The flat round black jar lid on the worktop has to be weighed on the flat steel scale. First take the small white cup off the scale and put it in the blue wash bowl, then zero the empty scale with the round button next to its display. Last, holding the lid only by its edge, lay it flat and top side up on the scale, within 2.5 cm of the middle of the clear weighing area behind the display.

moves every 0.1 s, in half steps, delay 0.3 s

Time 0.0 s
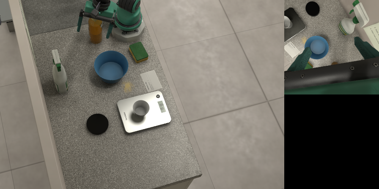C564 R472872500478590462402480510110

hold
R509510492500498500500
R522524480500492497500
R544544462499486496500
R565562444499480496500
R584578432499476493500
R593584424499476493500
R599588421500476492500
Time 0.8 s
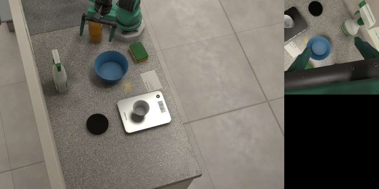C564 R476876497481590461402481505110

R601588421500476492500
R603588420500478492500
R604588421500480492495
R604588421500482492500
R603590420500484492493
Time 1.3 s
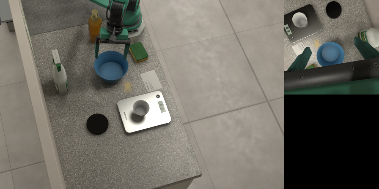C564 R492892482491591459402486490110

R600592420500486492500
R599594421500490492494
R591596425502492493500
R583594427500492494500
R567588437
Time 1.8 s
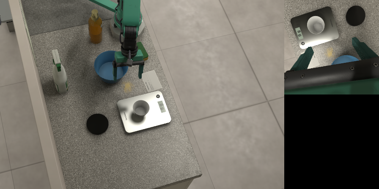C564 R511909467500591460403491479093

R548576448500494497500
R529556466
R515534481
hold
hold
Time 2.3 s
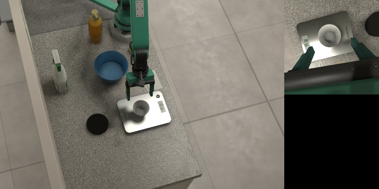C564 R524926454505592461404494474093

hold
hold
R503518492
R504536483500500500497
R504554475
R503560473
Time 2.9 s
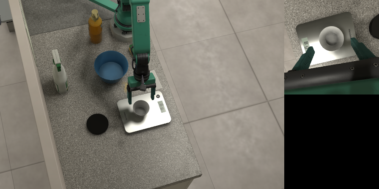C564 R525929453505592461404494474093

R503554476
R502544482500500500497
R502528487
R502514493500500500497
hold
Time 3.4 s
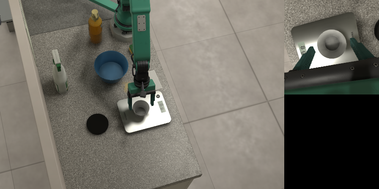C564 R526938449505592461404494474090

R500502500500500500497
hold
R500500500500500500497
hold
R500500500500500500497
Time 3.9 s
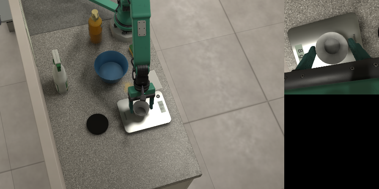C564 R526942447505592461404494474081

hold
R500500500500500500497
hold
hold
hold
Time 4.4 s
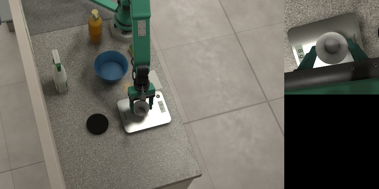C564 R526942447505592461404494474075

R495478507
R489454518504502502500
R470432544508506500500
R448422571514512501500
R430426596517516501500
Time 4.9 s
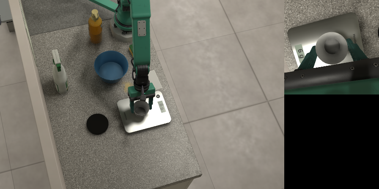C564 R526941447505592461404494474073

R420434614520520501500
R414444622520522501500
R410454627520526501500
R407464630518528499500
R407476630520532498500
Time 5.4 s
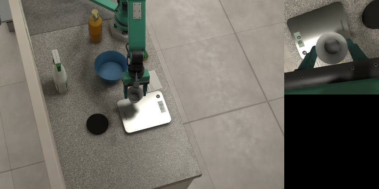C564 R517928461502595468402495481073

R409490629520536498500
R412506620517536498500
R429522597511532498500
R449534568507524499500
R468530540
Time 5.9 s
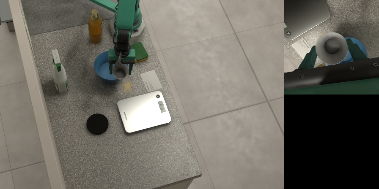C564 R500921485497598480400497499073

R483520520
hold
hold
hold
hold
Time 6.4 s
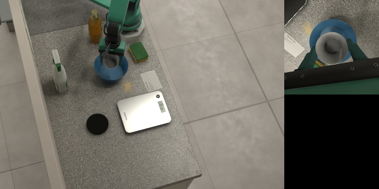C564 R491925498496599486401498514073

R499520501
R500542500
R500566500
R500578500
R501578501
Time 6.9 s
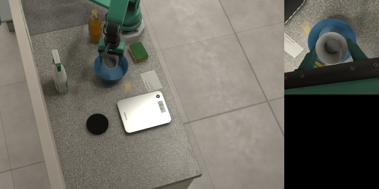C564 R490927499496599486401498514073

R501568501
R500554503
R500538500
R500522500
R500510500500500500515
